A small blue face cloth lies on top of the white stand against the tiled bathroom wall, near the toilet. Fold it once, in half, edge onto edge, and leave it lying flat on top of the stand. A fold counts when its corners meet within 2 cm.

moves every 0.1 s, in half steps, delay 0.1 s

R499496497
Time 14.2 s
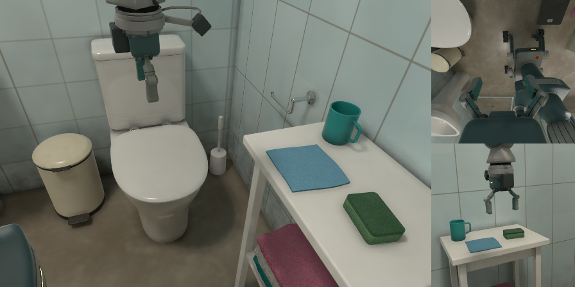C538 R473559358500600499538499408070

B500505500
B501518500
B503534500
B504547500
B505553500
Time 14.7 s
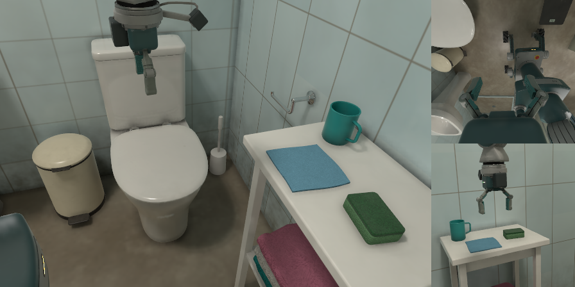C538 R470558369499600499538500408070

B504550500
B503539500
B502523500
hold
hold
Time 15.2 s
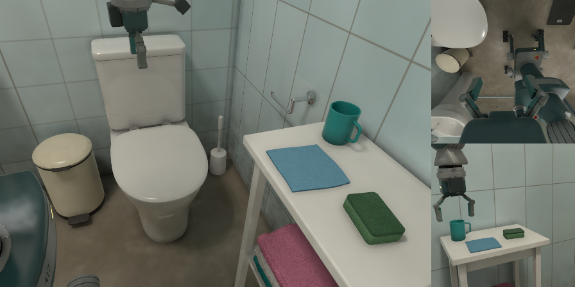C538 R463559389500600498538499408070

hold
R499498497
hold
hold
hold
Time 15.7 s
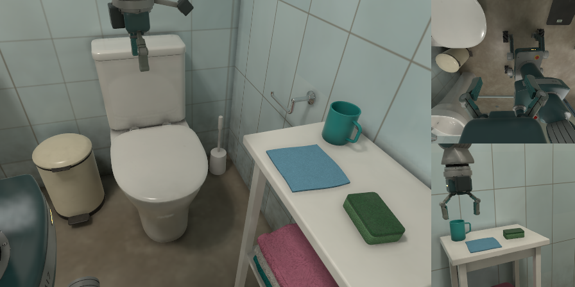C538 R464559386500600499538499408070

hold
hold
hold
R527506498500500500480 B500500500
R557514500500502500500
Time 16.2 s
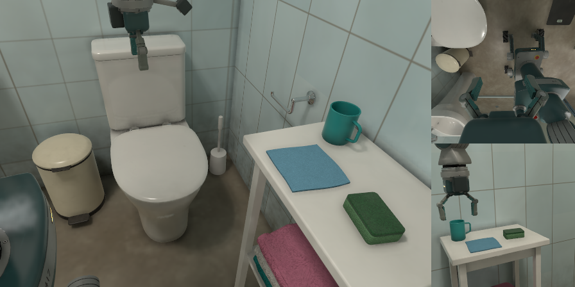C538 R466560387500600499538499408070

R580524501
R594528501499504497500
R599532501
R599534501500504500500
R599536501500504500500
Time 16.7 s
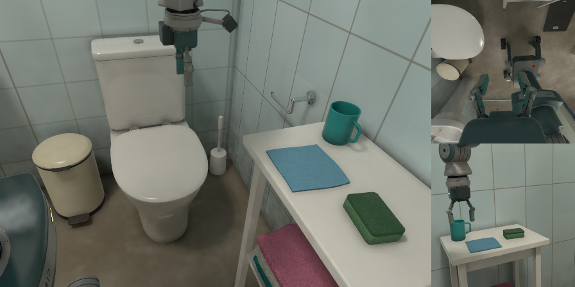C538 R491568388499600498535499406050

R597536500
R596538502499502497500
R596542502499504497500
R594546501499504497500
R592548501
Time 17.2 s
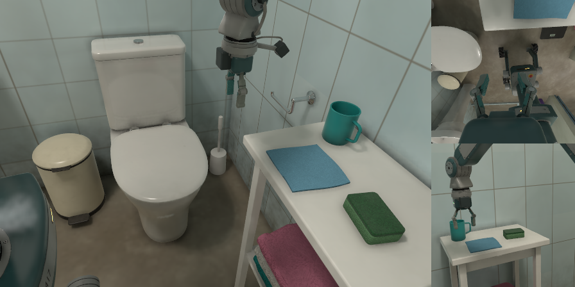C538 R517580389500600497532498405050

R590550500499502497500
R587554501499504497500
R584558501
R580562501501504498500
R570562502
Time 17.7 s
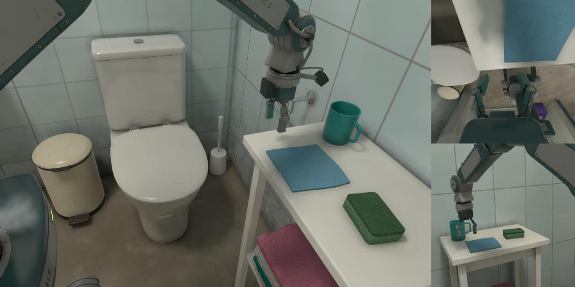C538 R541596390500600497530497405050

R561556501499502497500
R545544500499502497500
R529532499
R514516500
hold
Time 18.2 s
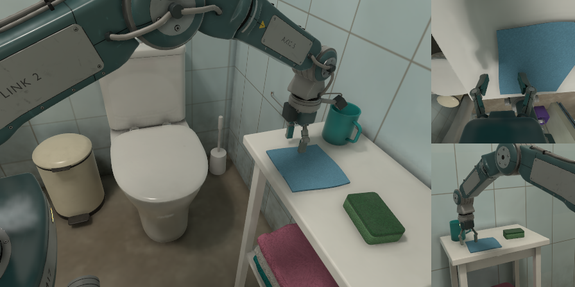C538 R551608390501600496528496404050

hold
hold
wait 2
R498494496
hold
R499494497
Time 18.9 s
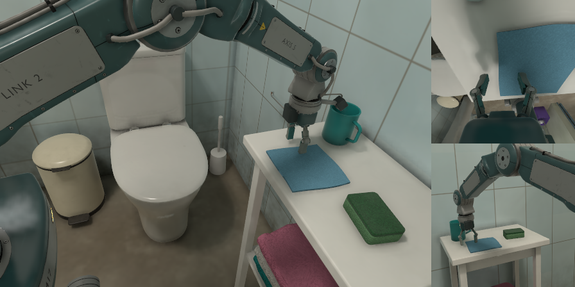C538 R551608390501600496528496404050

hold
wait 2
R498502499500502500500
R498506499
R500508500500502500500
R501506498
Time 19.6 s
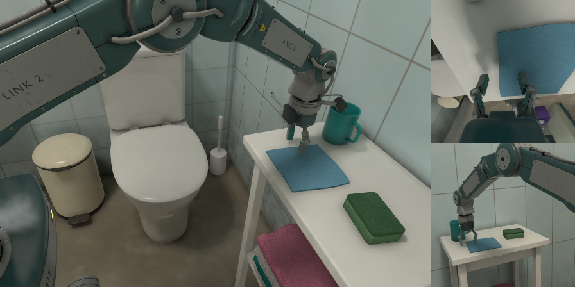C538 R551609390501600496527496404050

R499508497
R499508497
R497508498
R498508499
R499496497
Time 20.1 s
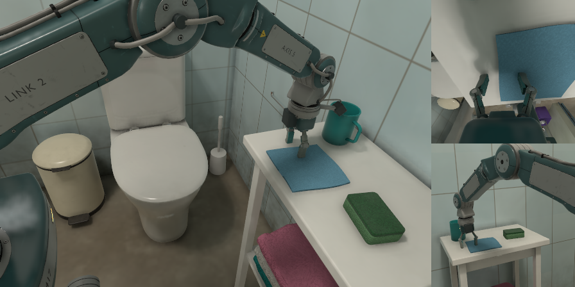C538 R552611390501600496527496404051

hold
hold
hold
hold
hold
R500496488488500497500
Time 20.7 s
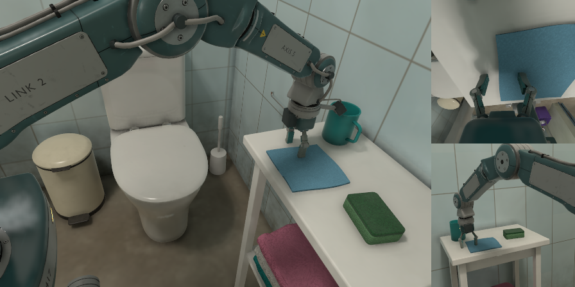C538 R552611390501600496527496404050

R504494479478500493500
R506496475483500494500
R504496474
R504488479494500498500
R505480482489500498500
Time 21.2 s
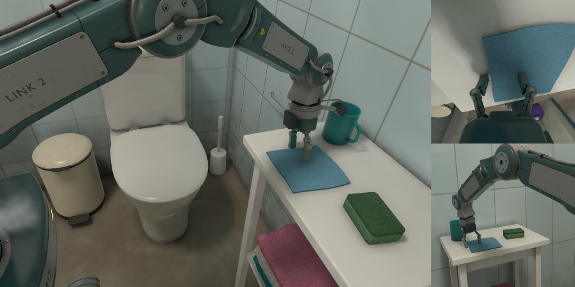C538 R553610385505598483526483405050

R504472483486500496500
R502470482483500494500
R503472481483500494500
R504474479483500496500
R505480477489500498500
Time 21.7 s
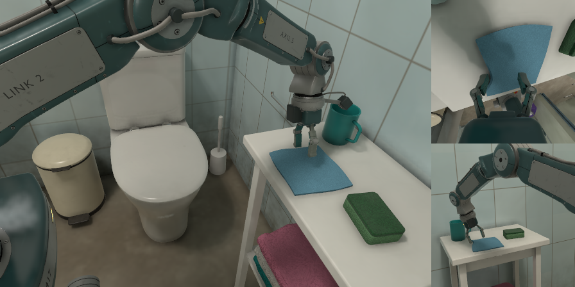C538 R554604380509595469525468409050

R505488477
R504494474504500500500
R505500477512500503500
R504510483518500505500
R500516493523500505500
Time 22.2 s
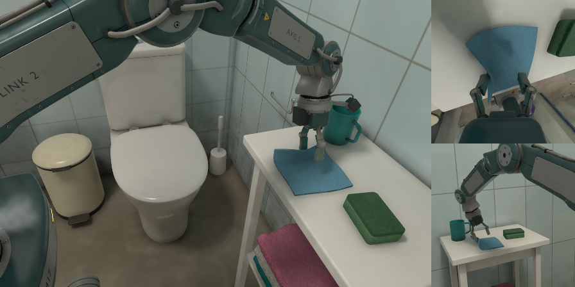C538 R556604375507597475526474407050

R500512496516500505500
R499502497506500502500
hold
hold
hold
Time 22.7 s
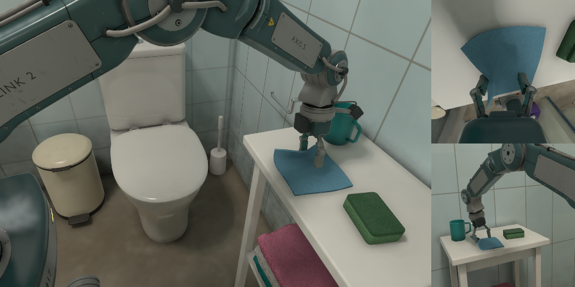C538 R556606375505598482526481405050

hold
R496496510506502502460
R493494519511502505460
R492496523517500506460
R493498519520500506460
R496498510523500505472
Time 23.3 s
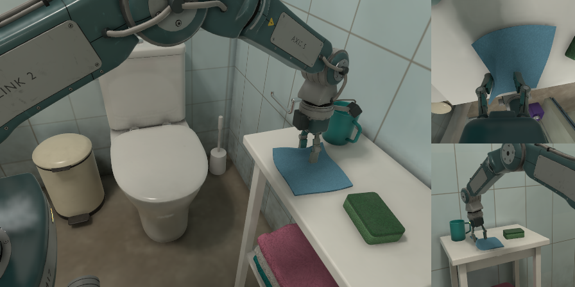C538 R555606379502600491526491404019

R499496502525500506500
R500488493528500508500
R501478487534500510500
R505470477537500509500
R508468469539500510500
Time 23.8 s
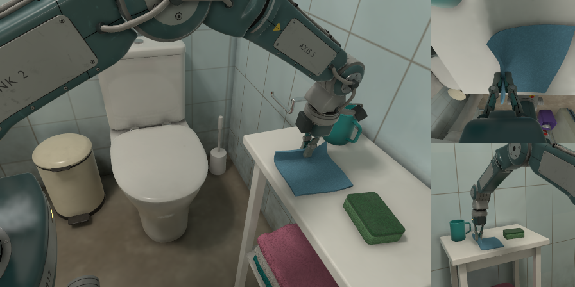C538 R555603378495598517525518405003

R510472461539500510500
R510478454539500510500
R511490450539498510500
R512502451539500510500
R512514455535500508500
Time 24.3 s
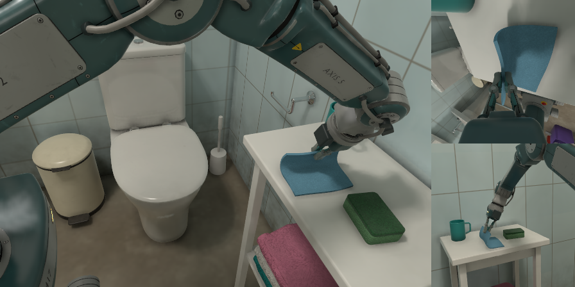C538 R558599367486585550522552418003

R509520460531500508500
R505522473518500505500
R504518483
R501508491
hold
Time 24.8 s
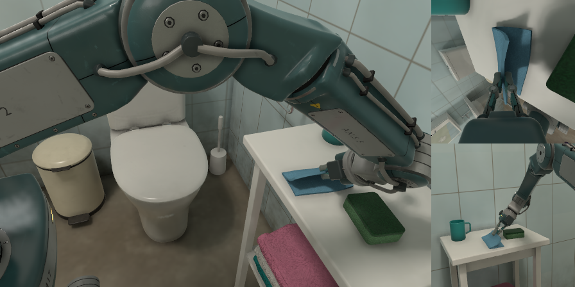C538 R560604360482574565519567428003

hold
hold
R498496499500500500535
R499494494
R501488487
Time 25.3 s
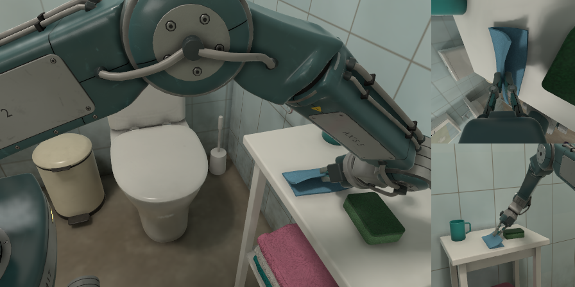C538 R560604360483574564519567428009

R503478481496498500500
R504464479483500496500
R503450481474500493500
R496434488468500491500
R489424495463500491500
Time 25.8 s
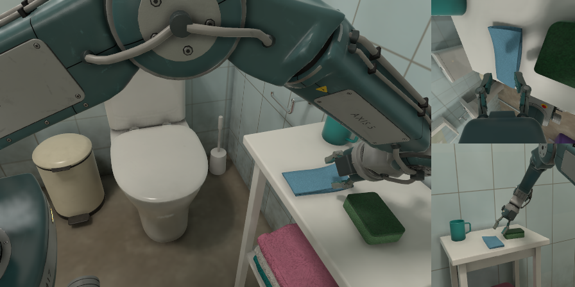C538 R561596355485583553522556420038

R481422504461500490500
R472428511461500490500
R470440514464500489500
R471456512466500490500
R483474508478500493500
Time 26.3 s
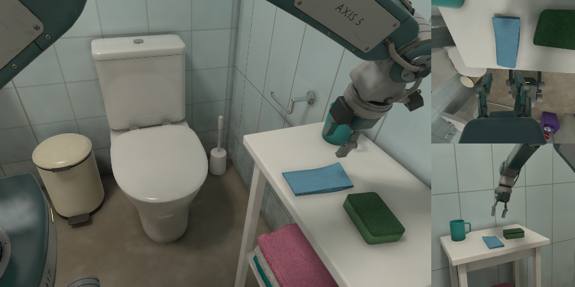C538 R555578357494597522525523406038

hold
hold
hold
hold
hold
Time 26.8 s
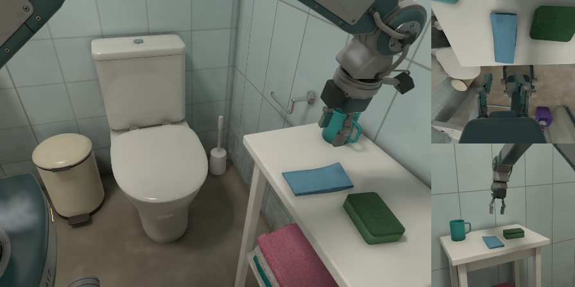C538 R554576358496599515526516405038

hold
hold
hold
hold
hold
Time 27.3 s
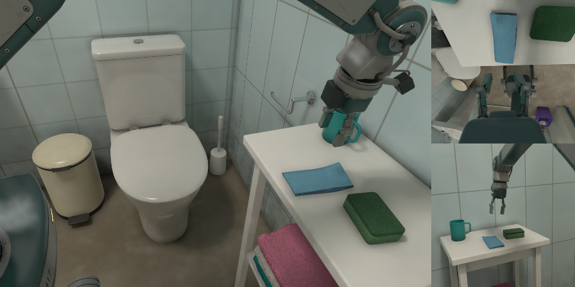C538 R554576358496599515526516405038

done
